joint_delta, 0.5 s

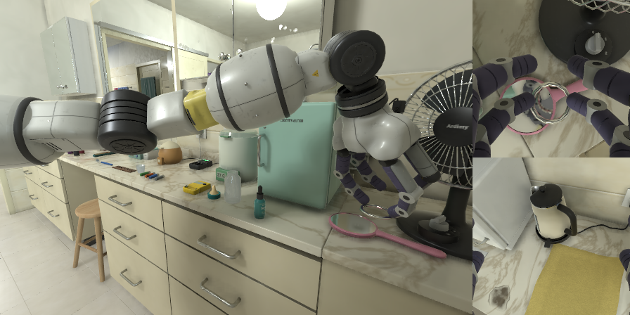R joints 82 122 -24 139 -79 79 -36, 385 -660 396, 80 -22 -55, -36 -92 -15, 202, tips 29 -117 235, 29 116 235, -29 116 235, -29 -116 235. L joints 89 5 -56 35 -138 83 -53, 1124 243 90, 49 12 -86, 24 -97 0, 39, tips 29 33 233, 29 -31 233, -29 -36 234, -29 36 234. Torso joints 447. Camera 691 -161 293, 17 96 -22, 98 -17 -1

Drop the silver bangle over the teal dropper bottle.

R499499502500500501500500 L441609534760552595463499t500501500i500500500m500504499r500495499
